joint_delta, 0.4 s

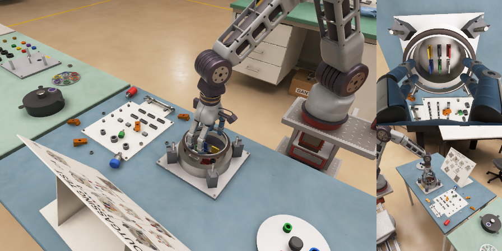R joints 28 28 104 -1 48 -28, 751 -260 101, -1 -1 -100, 100 0 -1, 93, tips 18 -55 147, 18 54 147, -18 54 147, -18 -54 147. Torso joints 421. Base. Camera 1280 47 665, -62 -45 -64, -60 80 2

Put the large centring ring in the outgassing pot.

R500501502498494499533t501485497i500518496m500523495r500481496 B500500500
